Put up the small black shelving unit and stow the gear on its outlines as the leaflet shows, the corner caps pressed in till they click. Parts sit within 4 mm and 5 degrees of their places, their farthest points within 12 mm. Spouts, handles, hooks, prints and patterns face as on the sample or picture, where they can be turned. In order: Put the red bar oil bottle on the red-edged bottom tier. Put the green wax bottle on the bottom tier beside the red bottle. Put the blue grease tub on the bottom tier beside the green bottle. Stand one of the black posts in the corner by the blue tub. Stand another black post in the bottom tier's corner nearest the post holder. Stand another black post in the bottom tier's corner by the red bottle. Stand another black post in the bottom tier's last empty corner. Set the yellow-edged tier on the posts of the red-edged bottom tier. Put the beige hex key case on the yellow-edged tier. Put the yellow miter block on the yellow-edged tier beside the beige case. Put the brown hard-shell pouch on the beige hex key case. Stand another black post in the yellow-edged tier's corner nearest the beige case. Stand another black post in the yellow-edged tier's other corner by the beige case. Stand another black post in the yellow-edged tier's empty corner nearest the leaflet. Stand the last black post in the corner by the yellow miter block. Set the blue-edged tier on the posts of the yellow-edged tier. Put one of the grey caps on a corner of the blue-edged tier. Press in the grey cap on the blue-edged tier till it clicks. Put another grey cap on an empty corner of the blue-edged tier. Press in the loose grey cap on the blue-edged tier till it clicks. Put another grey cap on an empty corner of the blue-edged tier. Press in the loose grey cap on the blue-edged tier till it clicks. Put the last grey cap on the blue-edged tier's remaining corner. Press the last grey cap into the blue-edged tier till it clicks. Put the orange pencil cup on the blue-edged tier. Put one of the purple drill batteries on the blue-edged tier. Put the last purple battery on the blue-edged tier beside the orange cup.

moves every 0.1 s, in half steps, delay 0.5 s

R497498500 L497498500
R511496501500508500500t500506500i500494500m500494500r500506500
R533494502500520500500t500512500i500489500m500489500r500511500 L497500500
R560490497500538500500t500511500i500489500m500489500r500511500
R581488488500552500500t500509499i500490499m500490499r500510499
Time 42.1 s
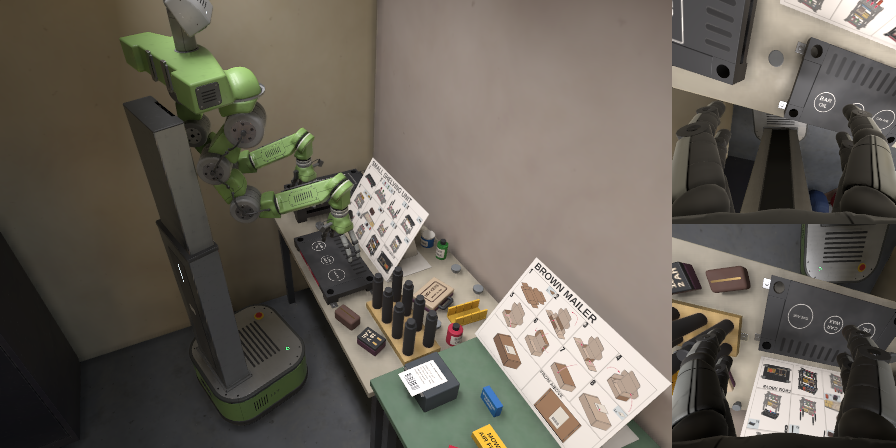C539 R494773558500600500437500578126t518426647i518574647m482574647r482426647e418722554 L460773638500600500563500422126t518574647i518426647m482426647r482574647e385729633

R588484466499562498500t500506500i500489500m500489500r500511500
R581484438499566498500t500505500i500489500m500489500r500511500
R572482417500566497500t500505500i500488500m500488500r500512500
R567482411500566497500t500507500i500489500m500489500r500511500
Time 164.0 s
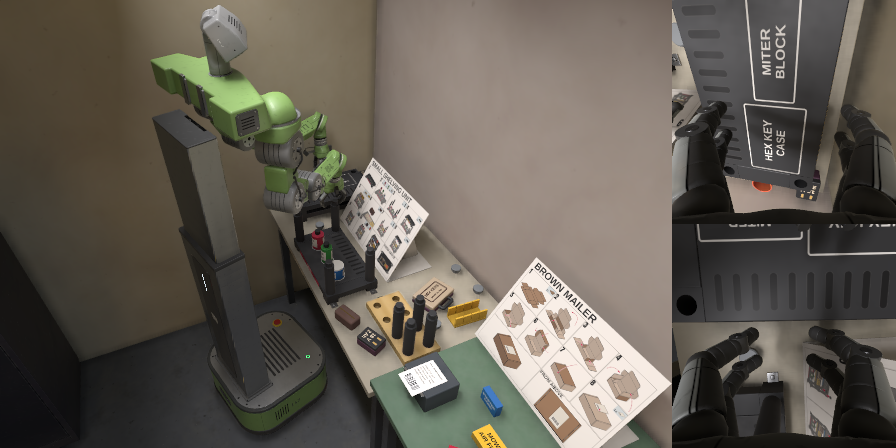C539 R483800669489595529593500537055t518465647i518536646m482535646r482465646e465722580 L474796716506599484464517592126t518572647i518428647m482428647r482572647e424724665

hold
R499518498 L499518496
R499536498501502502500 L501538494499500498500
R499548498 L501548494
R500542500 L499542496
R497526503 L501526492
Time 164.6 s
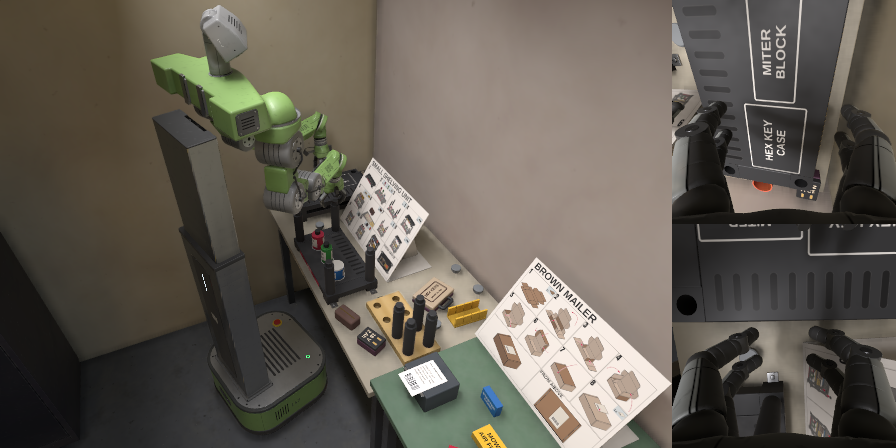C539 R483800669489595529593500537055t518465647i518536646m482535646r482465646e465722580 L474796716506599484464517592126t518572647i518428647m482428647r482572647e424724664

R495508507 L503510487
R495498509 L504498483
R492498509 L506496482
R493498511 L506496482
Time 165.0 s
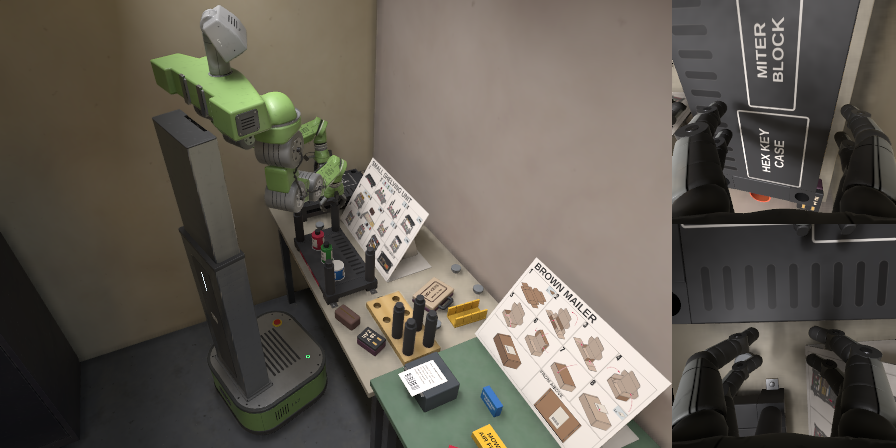C539 R483808669489595529593500536055t518465647i518536646m482535646r482465646e465723581 L475803715507598483464518592126t518572647i518428647m482428647r482572647e424724665

R493496514i500500501 L504498483r500496501
R495490512 L504492486t500493503
R495482509 L503484487t500490504r500489504
R498472507t501500500 L503474487t500487505r500487505
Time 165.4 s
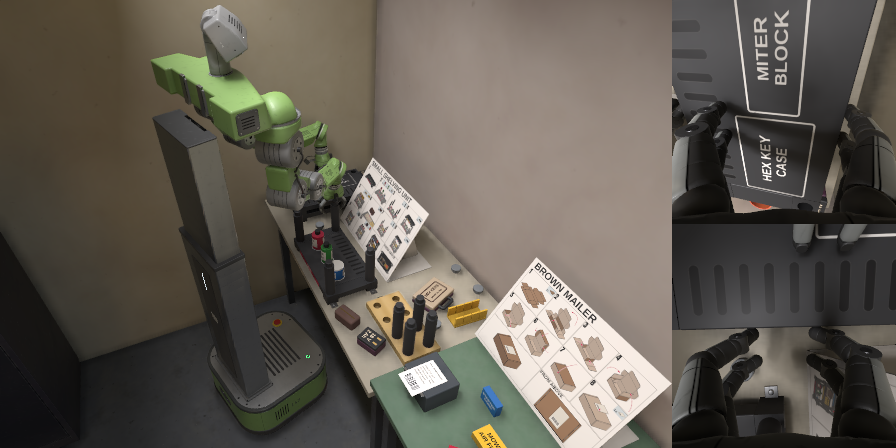C539 R482810671489595529593500536055t518465647i518536646m482535646r482465646e466724583 L475806713507598484464518592126t518573646i518428647m482428647r482574646e425725664

R498464507i500500501 L503470487t500485505r500485506
R498466507 L501476486t500484505r500484506
R498474510 L501486486t500484505r500484506
R497482513 Lt500484505r500484505
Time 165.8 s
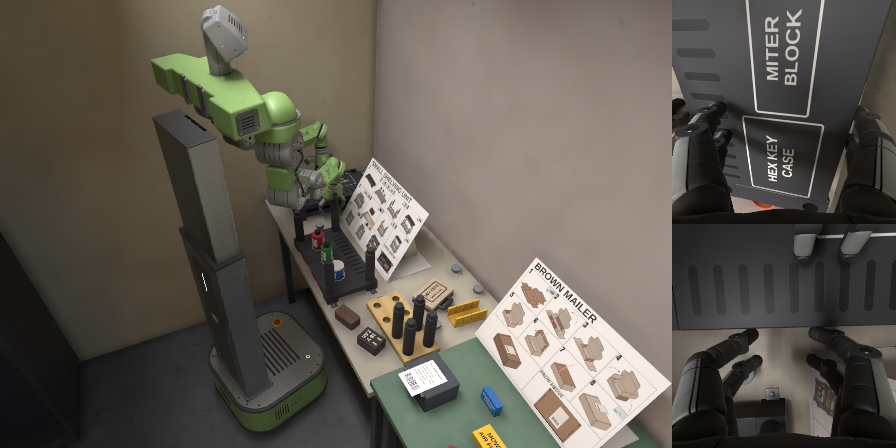C539 R482810672489595528594500535055t518464647i518535646m482535646r482465646e466723585 L476805712507598484465518592126t518581643i518428647m482428647r482581643e424726663

Lt500483505r500483505
Lt500482505r500482505
Rt500501500
Ri500501499 Lt500482506r500482506
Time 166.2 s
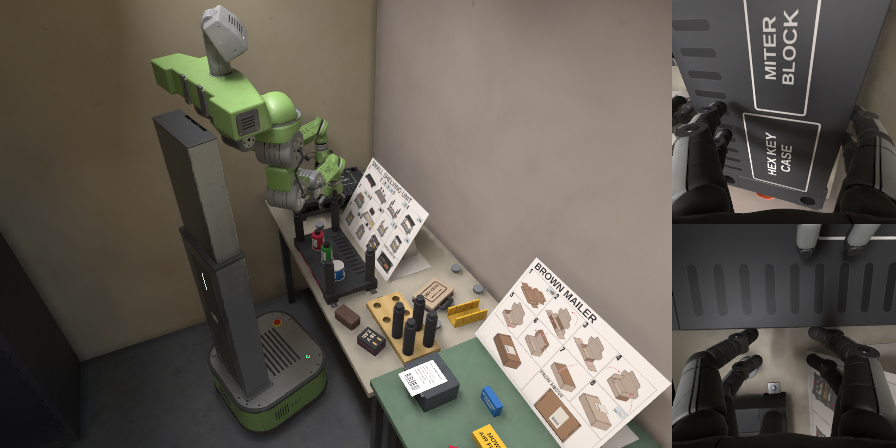C539 R481807671489596527594501535055t519464647i518535647m482535646r482465646e465722584 L476800712507599485465517592126t518577644i518428647m482428647r482577644e424726662

R497482513506496501500 L502496483497498500500t500481506r500482506
R505468509506490501500 L499484477497492500500r500481506
R512452505504484499500 L499470470496484498500t500481505
R522432498504474499500 L497450459493476498500r500482505
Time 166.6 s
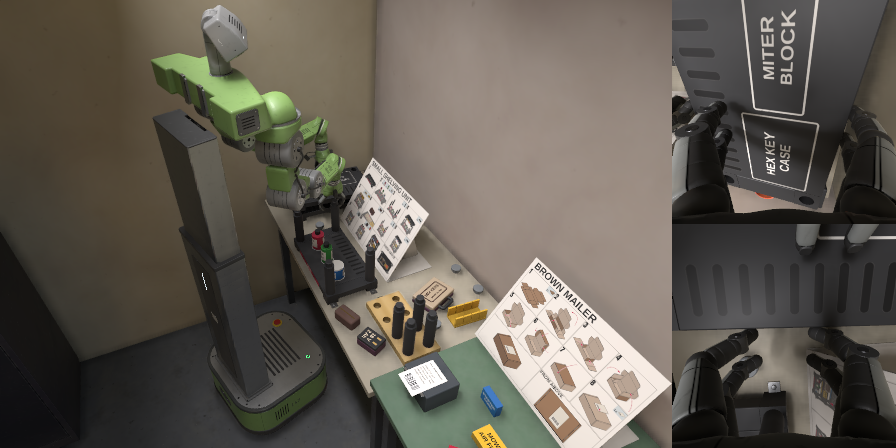C539 R482806671489596527594501535055t519464647i518535647m482535646r482465646e465722584 L476800713506599485465516592126t518575645i518428647m482428647r482575645e424726662

R531418493504466499500 L495436450493468498500r500482505
R536412491504462499500 L497428443495464497500t500481505r500481505
R538412489504460499500 L499430439495464497500
R535414489503460500500 L502430436493464498500t500480504
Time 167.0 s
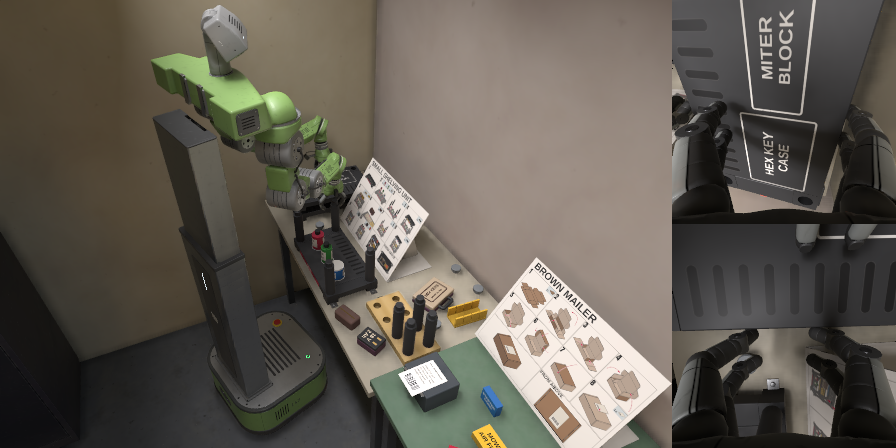C539 R483804670488596526593501538055t518464647i518536646m482535646r482465646e466722583 L475798712507599486462516591126t518574646i518428647m482428647r482573646e423727661

R534418490503460500500i500500501 L505430437493464498500
R532418492504460502500 L507430437493462498500r500480504
R532420492504458502500 L508432434492464496500t500479505
R528422493503458500500 L509432433492464496500
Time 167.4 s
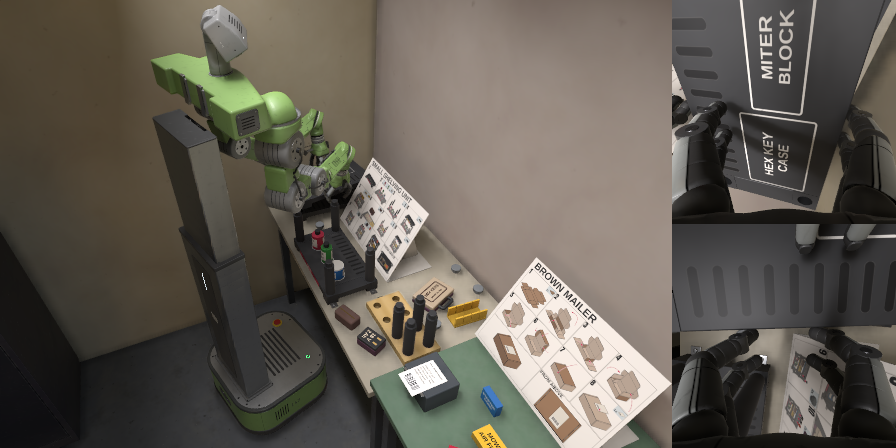C539 R490791666484596523583501556055t518464647i518536646m482535646r482465646e468718582 L473785706511599487443517580126t518574646i518428647m482428647r482573646e418730655

R525424492501458502500t501501499 L511430434495464497500t501479505r500480505
R521426493501460502500 L511430434495464497500t501478505r500479505
R517430496503462503500e514476517 L512434436495466497500e491470474
R510444497503468503500t501501500 L512446446495472497500
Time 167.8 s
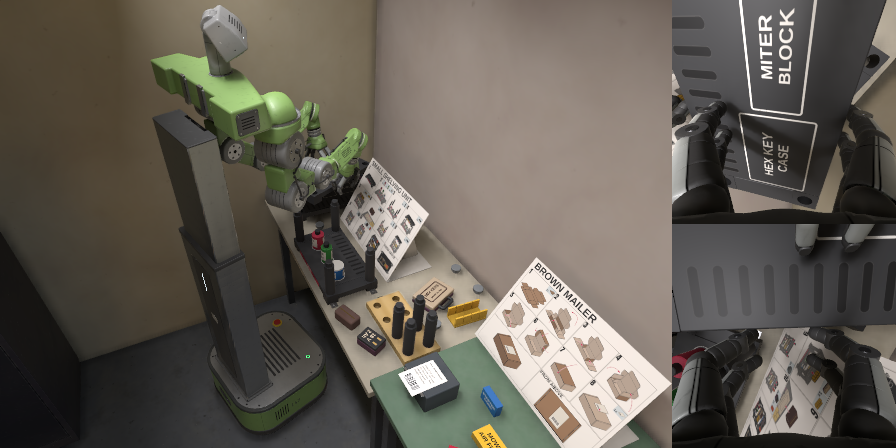C539 R498776662479596518566501575055t518464647i518535647m482535646r482465646e473711583 L473772696515598490424518563126t518574646i518428647m482428647r482573646e414731648

R503458500503474503500i500501500 L512458459495480497500t500477505
R493478504 L511476473r500478506
R487490506 L511486485497496497500
R484496506503494503500 Lt500476505
